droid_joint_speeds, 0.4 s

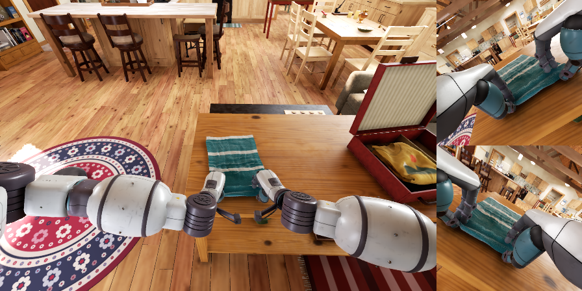R joints 62 59 -77 129 -3 -62 84, 585 -157 810, 28 9 -96, 95 8 28, 23, tips 22 36 153, 31 79 155, 5 79 155. L joints 85 38 -105 124 -3 -78 101, 582 -5 806, 29 -9 -95, -95 9 -30, 0, tips 22 -44 153, 29 -65 155, 6 -62 153. Torso joints 482. Base. Head 0 45. Camera 195 0 1448, 71 0 -71, 0 -100 0

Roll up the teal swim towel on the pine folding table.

[0.08, 0.01, 0.02, 0.03, 0.23, -0.04, -0.09, 0.67, 0.000, 0.000, 0.000, -0.002, 0.006, -0.001, 0.004, 0.015, 0.003, 0.00, 0.00, 0.00, 0.00, 0.00, 0.00, 0.00, 1.00, 0.000, -0.006, -0.001, 0.000, 0.003, 0.000, 0.000, 0.000, 0.000, 0.000, 0.000, 0.000, 0.000, 0.00, 0.00]
